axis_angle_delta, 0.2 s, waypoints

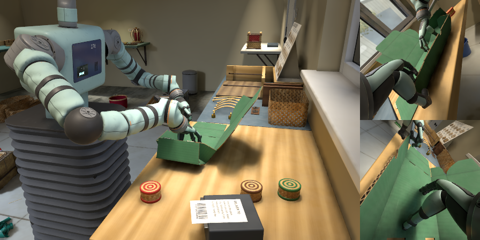R 471 -16 813, 2 3 -100, 49 87 3, 80, tips 12 -9 104, 17 85 106, 3 84 105. L 410 185 832, 21 -17 -96, -73 63 -27, 25, tips 13 -13 91, 13 -65 91, 5 -36 62. Base. Camera 702 -930 1279, -26 90 -35, 96 26 -2

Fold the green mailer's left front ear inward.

right position: -0.1 -0.1 -1.0; rotation: -0.67 0.73 0.15 1.1; gripper: 7.8; thumb: 0.0 0.4 0.1; index: 0.1 0.2 -0.1; middle: 0.1 0.3 0.2
left position: 1.9 -0.2 -1.3; rotation: -0.27 0.00 -0.96 1.8; thumb: 0.0 0.0 -0.1; index: 0.0 0.1 0.0; middle: 0.0 0.0 0.1
base: 0.0 0.0 0.0
